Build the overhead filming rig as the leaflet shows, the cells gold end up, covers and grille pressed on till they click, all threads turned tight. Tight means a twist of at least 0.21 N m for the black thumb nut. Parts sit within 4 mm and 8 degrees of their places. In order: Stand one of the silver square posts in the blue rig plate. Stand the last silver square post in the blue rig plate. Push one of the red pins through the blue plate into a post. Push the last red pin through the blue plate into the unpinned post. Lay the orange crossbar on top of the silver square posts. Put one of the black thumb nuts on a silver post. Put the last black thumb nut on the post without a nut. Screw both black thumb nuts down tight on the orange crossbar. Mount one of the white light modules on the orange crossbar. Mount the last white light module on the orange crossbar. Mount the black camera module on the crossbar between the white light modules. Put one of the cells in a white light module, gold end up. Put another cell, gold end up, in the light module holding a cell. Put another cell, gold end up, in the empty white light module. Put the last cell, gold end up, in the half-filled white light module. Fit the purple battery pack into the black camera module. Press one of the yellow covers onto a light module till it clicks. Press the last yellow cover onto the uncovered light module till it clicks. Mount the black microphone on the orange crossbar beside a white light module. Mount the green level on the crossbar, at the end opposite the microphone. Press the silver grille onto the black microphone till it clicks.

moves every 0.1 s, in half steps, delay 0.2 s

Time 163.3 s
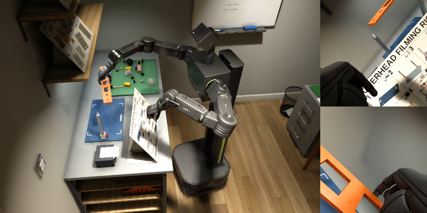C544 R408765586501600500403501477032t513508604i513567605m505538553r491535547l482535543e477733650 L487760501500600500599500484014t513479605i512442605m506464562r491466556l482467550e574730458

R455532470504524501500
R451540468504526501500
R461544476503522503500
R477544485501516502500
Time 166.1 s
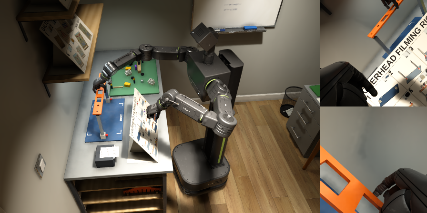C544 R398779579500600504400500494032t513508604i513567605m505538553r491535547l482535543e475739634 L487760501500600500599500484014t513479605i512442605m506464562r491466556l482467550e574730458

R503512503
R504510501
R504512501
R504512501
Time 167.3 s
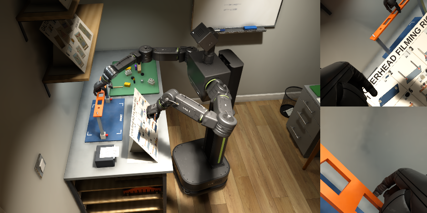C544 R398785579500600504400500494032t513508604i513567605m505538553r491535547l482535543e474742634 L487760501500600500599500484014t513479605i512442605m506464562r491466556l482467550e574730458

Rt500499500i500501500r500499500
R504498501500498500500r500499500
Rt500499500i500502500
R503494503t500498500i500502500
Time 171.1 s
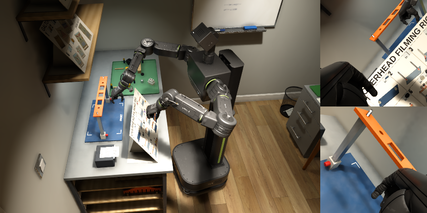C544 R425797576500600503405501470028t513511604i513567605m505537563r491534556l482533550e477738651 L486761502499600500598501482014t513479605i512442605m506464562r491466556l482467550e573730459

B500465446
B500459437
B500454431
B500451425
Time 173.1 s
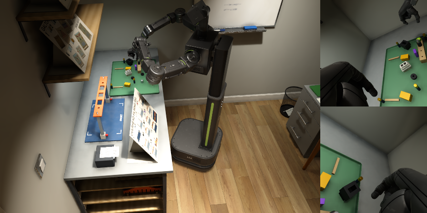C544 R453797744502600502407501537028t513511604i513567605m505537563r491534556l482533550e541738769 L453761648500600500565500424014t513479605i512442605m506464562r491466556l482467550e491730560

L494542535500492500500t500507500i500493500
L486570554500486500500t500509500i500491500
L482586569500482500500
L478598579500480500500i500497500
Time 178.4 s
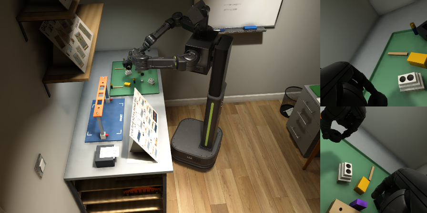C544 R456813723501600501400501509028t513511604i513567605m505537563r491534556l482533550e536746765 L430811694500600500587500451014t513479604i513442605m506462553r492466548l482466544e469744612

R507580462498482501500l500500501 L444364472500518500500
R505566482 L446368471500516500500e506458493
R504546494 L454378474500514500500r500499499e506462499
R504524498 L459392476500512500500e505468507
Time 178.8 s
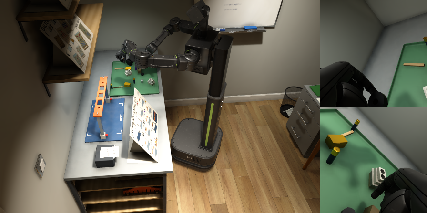C544 R458828711500600501400500492028t513511604i513567605m505537563r491534556l482533550e532755761 L421790689500600500582500443014t513479604i513442605m506462553r492465547l482465543e470736606

L468410481498510501500e505474511
L477430486500508500500e504480514
L485450491500506500500
hold
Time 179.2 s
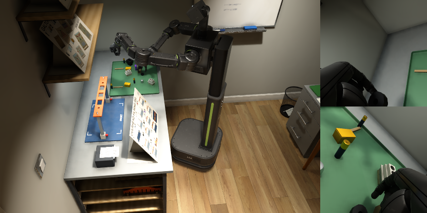C544 R458834710500600500400500490028t513512604i513567605m505537563r491534556l482533550e532759760 L413772685500600500578500438014t513479604i513442605m506462553r492464547l482465543e471730606

hold
hold
L502498499
hold
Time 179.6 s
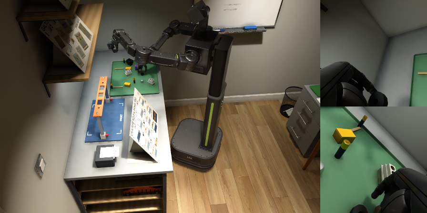C544 R458834710500600500400500490028t513512604i513567605m505537563r491534556l482533550e532759760 L411766684501600500576500436014t513479604i513442605m506462553r492464547l482465543e471728607

hold
R503510501500498500500
R503522501
R502532499e495516489
R502534499t500503500i500497500e495518489
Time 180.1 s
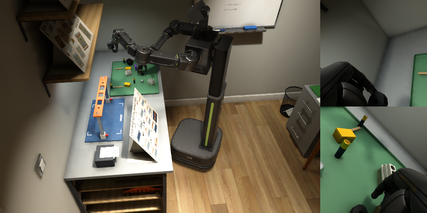C544 R458834710500600500401500490028t513512604i513567605m505537563r491534556l482533550e532759760 L411766684501600500576500436014t513479604i513442605m506462553r492464547l482465543e471728607

R502528499t500505500i500495500e495516489
R502522499t500505500i500495500e496516491
R503514501501500502500t500505500i500495500e498510494
R503508501t500504500i500494500
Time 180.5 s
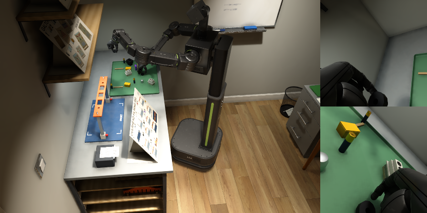C544 R458839710500600500401500489023t513515605i513564606m505537563r491534556l482533550e532762759 L411766684501600500576500436014t513479604i513442605m506462553r492464547l482465543e471728607

R503504501t500504500i500494500
Rt500504500i500494500
Rt500502500i500499500
Rt500504499i500495499m500500499r500500499l500500499
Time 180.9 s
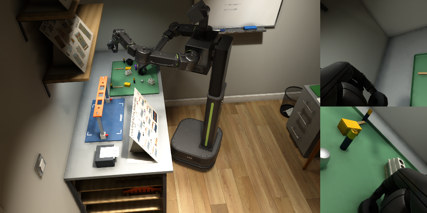C544 R458841710500600500401500489015t513519605i513558606m505537563r491534556l482533550e531763758 L411766684501600500576500436014t513479604i513442605m506462553r492464547l482465543e471728607

Rt500509498i501490497m500500497r500500497l500500498
R502500499t501511497i502488496l501500498
Rm500500497r500500497l501501498
Rt501512497i502488497m500500497l501501498
R504490498i501489497r500500498
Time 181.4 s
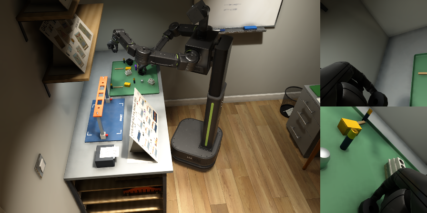C544 R458841710500600500401500490014t513520604i513556605m505537560r491534554l482533549e531763758 L411766684501600500576500436014t513479604i513442605m506462553r492464547l482465543e471728607

R504476500m500500497r500500498l500500498
R514458498
R531444495m500500497r500500498l500500498
R548428499500504500500
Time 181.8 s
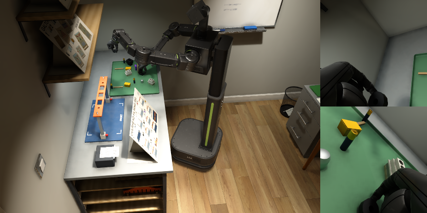C544 R458840710500600500401500489013t513520604i513556605m505537557r492534551l482534546e532762758 L411766684501600500576500436014t513479604i513442605m506462553r492464547l482465543e471728607

R559408516500508500500m500500498r500501498l500501498e539442549
R560394537499510498500
R550388561499512498500
R535390581499514498500m500501499r500501499l500501499
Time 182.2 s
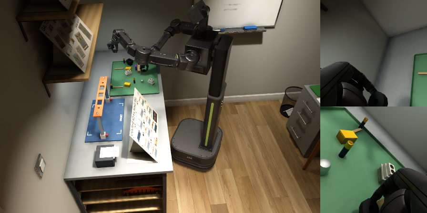C544 R464830710499600500400499491013t513520604i513556605m505537554r492534549l482534544e535757764 L411766684501600500576500436014t513479604i513442605m506462553r492464547l482465543e471728607

R517392595499516498500
R501398602499514498500
R486404604501514497500e549446527
R476416595502512499500e532450514
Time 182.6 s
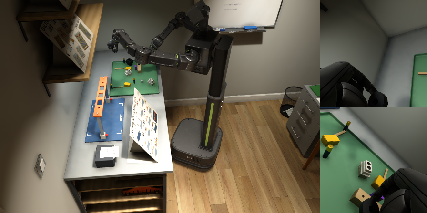C544 R470813721499600500400499499014t513520604i513556605m505538553r492535548l482535543e545746773 L411766684501600500576500436014t513479604i513442605m506462553r492464547l482465543e471728607

R472428582502510499500
R472442567500508500500
R474454551500506500500
R482468534
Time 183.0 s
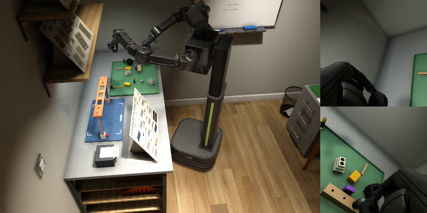C544 R467799737500600500400500505014t513520604i513556605m505538553r492535548l482536543e552738776 L411766684501600500576500436014t513479604i513442605m506462553r492464547l482465543e471728607

R491480519 L504498498
R497490508
hold
hold
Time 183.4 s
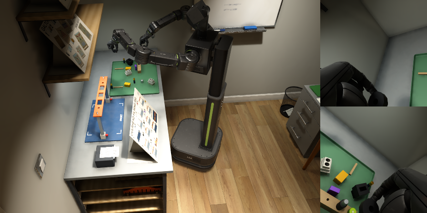C544 R463793744500600500400500508014t513520604i513556605m505538553r492535548l482536543e553736776 L411766684501600500576500436014t513479604i513442605m506462553r492464547l482465543e471728607

hold
hold
hold
R503500497
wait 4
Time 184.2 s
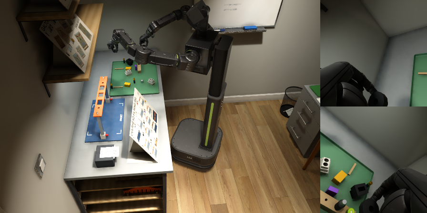C544 R463793744500600500400500508014t513520604i513556605m505538553r492535548l482536543e553735776 L411766684501600500576500436014t513479604i513442605m506462553r492464547l482465543e471728607

B499506506
B498517518
B497530531
B496541543
B494550553
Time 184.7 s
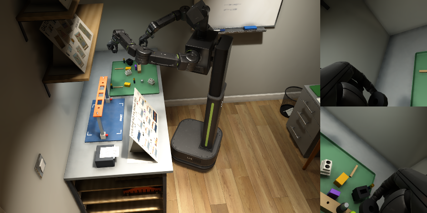C544 R461793740500600499400500506014t513520604i513556605m505538553r492535548l482536543e550735773 L410766680500600499578499437014t513479604i513442605m506462553r492464547l482465543e471728602

B492557560
B491562565
B491564567
B491564567
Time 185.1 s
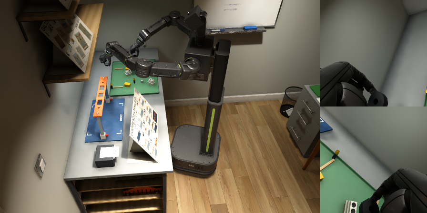C544 R443793700500600500400500491014t513520604i513556605m505538553r492535548l482536543e527735747 L402766633501600500586500449014t513479604i513442605m506462553r492464547l482465543e475728566

R502498500500502500500 B491560564
B492555558
B494547549
B496537539
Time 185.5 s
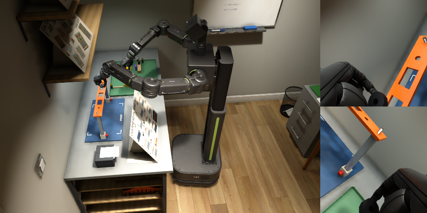C544 R431793647500600500404500473014t513520604i513556605m505538553r492535548l482536543e504735709 L404766573500600501594500467014t513479604i513442605m506462553r492464547l482465543e488728522

B497525527
B498512513
L501498510498500500500
hold
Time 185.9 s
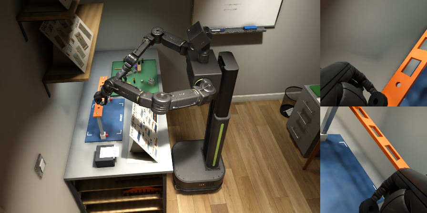C544 R429793613500600501408500462014t513520604i513556605m505538553r492535548l482536543e494735684 L411766535500600501598500478014t513479604i513442605m506462553r492464547l482465543e499728496

hold
hold
hold
hold
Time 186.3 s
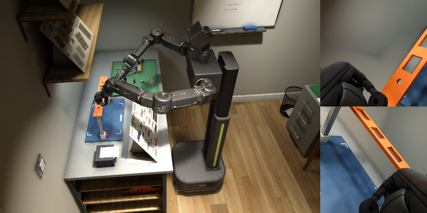C544 R429793613500600500408500462014t513520604i513556605m505538553r492535548l482536543e494735683 L411766536500600500598499478014t513479604i513442605m506462553r492464547l482465543e500728495

hold
hold
L478510502
L452524500
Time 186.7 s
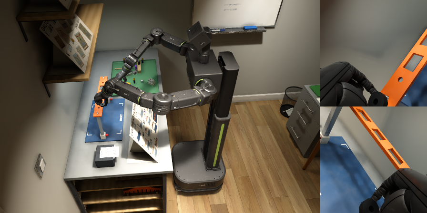C544 R429793612500600500408500461014t513520604i513556605m505538553r492535548l482536543e494735683 L411766535500600500598500479014t513479604i513442605m506462553r492464547l482465543e500728495

L438540499
L442550500500502500500
L462552501
L482544501
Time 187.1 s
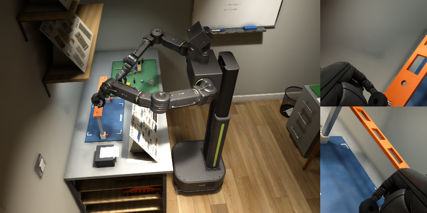C544 R429793612500600500408500461014t513520604i513556605m505538553r492535548l482536543e494735683 L405769535501600500598499478014t513479604i513442605m506462553r492464547l482465543e496730500

L498530500
hold
hold
hold
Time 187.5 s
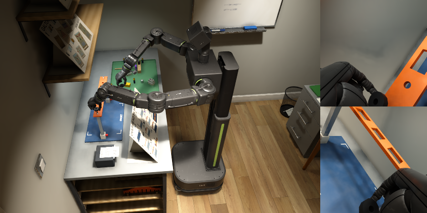C544 R429793612500600500408500461014t513520604i513556605m505538553r492535548l482536543e494735683 L400776535501600500597499478014t513479604i513442605m506462553r492464547l482465543e493735505

L502500500
hold
L504500498498500502500
L504500496496500504500
L504502494494500504500
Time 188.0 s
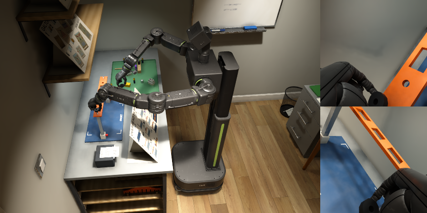C544 R429793612500600500408500461014t513520604i513556605m505538553r492535548l482536543e494735683 L400777535501600500597499478014t513479604i513442605m506462553r492464547l482465543e493736505

hold
L504504498
L504504498
L504506500
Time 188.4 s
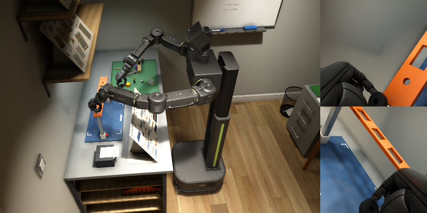C544 R429793612500600500408500461014t513520604i513556605m505538553r492535548l482536543e494735683 L400777535499600498597500478014t513479604i513442605m506462553r492464547l482465543e494736504

L504506498
L504508500
L504510498
L502512500
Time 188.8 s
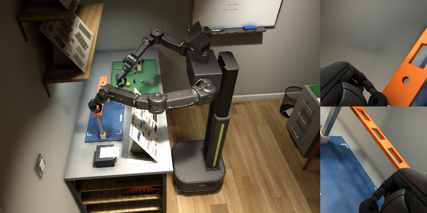C544 R429793612500600500408500461014t513520604i513556605m505538553r492535548l482536543e494735683 L400778535499600497597500478014t513479604i513442605m506462553r492464547l482465543e494736504

L502512500
L502510500
hold
hold
